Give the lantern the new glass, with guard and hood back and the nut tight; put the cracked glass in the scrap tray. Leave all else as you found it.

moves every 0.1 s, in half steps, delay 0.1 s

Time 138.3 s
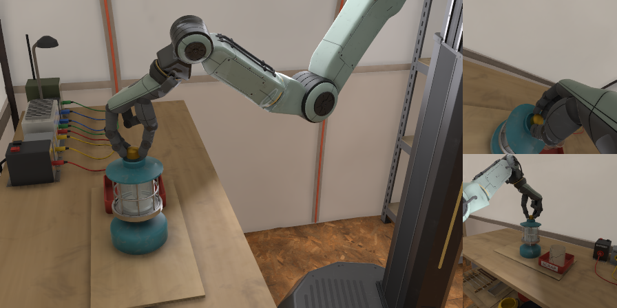C527 R453612473500600499405500530019t519536648i531574650m508575649r487551568e548595508

R498498499502580499500t501506498i499497499m500498499
R500498500502564499500t500501500i500499500m500499500
R500498500502534499500t500499500i500501500m500501500
R500498500502480499500i500501500
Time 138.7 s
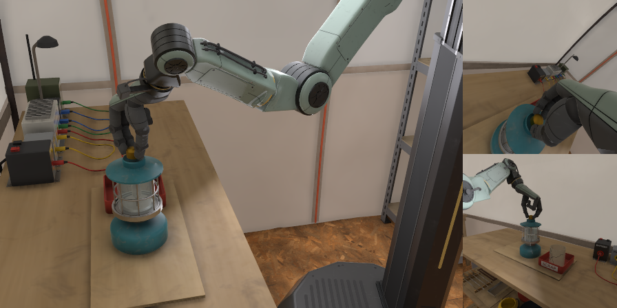C527 R453612473500600499436500577020t519535648i531574650m508575649r487551568e542585498

R500498500500436500500i500502500m500501500
R501500502500420500500t500499500m500501500
R501500502500418500500t500497500i500504500m500504500
R500502500500418500500t500496500
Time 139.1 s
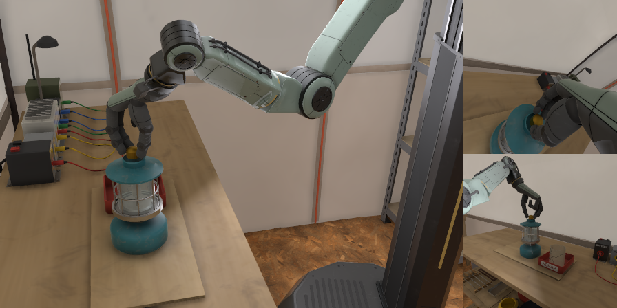C527 R453611473500600500413500550024t519534648i531576650m508576649r487551568e546591503

R500502500498418499500t500498500i500504500m500503500r500499503
R500500500498420499500m500502500r500499506
R500500500498422499500r500499506
R500502500498424499500r500499507
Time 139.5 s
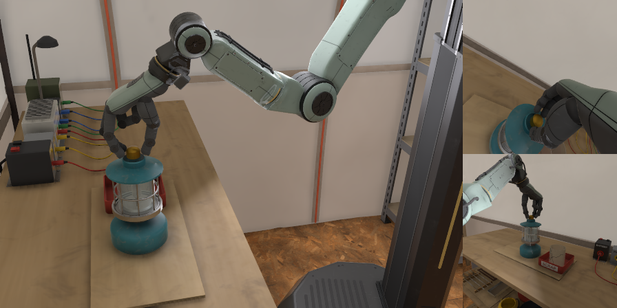C527 R453611473500600501401500490031t519531648i531581650m508581649r487550571e549597513

R500500500498424499500r500499506
R500500500498422499500r500499504
R499500502498422499500r500499502
R499500502498420499500
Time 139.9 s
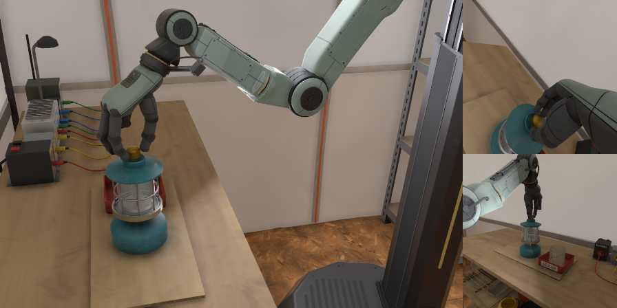C527 R453611473500600501423500436031t519531648i531581650m508581649r487549578e544595520

R500500500499420498500r500500501
R500500500499420498500t500501500i500499500m500499500
R500500500499420498500t500505500i500495500m500496500
R500498500501422498500t500508500i500492500m500492500
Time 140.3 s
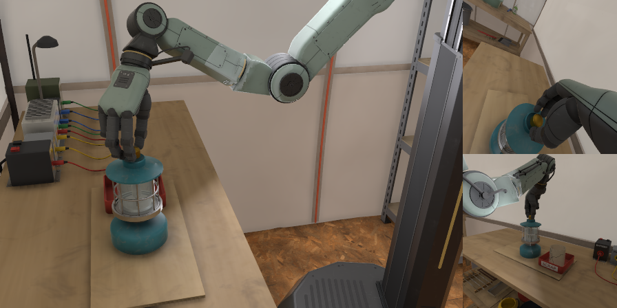C527 R453612473499600500474500403031t519531648i531581650m508581649r487549580e533587522

R500498500501428498500t500504500i500495500m500496500
R500498500498442499500t500499500i500495500m500496500
R500498500498474499500t500502499i499499500m500499500
R500500500501524498500t500507498i499498499m500498499r500500498
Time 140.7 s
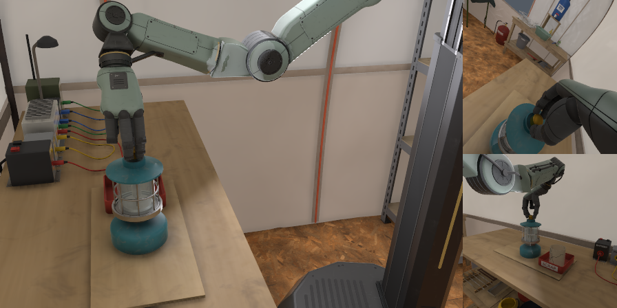C527 R453612473500600500527500404022t520534649i531575650m508576650r487549580e521574520

R502500501501558498500t500511498i499497499m500498499r500500496
R502498501500572500500t501509498i500498499
R502498501499580502500i500497499r500500496
R501500498500584500500t502509498i499496499m500496498r500500497
